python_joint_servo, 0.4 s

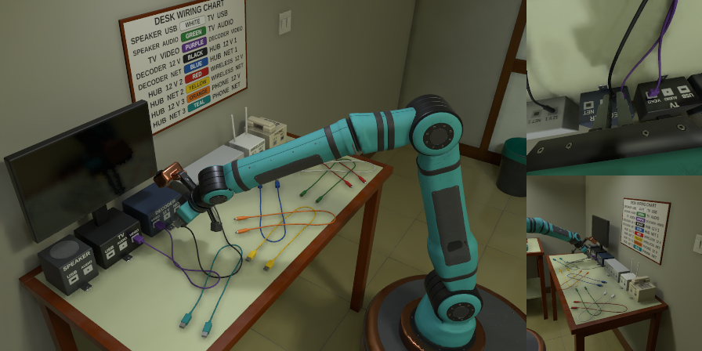R joints 6 13 100 -31 36 50, 870 -147 78, 51 -35 -79, 58 82 0, 10. Base. Camera 723 928 915, -8 -84 -54, -100 9 0
arm.servo_j([0.098, 0.221, 1.753, -0.536, 0.634, 0.870])
arm.gripper.move(0.010)
base.move(0.000, 0.000, 0.000)

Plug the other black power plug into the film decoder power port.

arm.servo_j([0.148, 0.283, 1.715, -0.609, 0.639, 0.982])
arm.gripper.move(0.000)
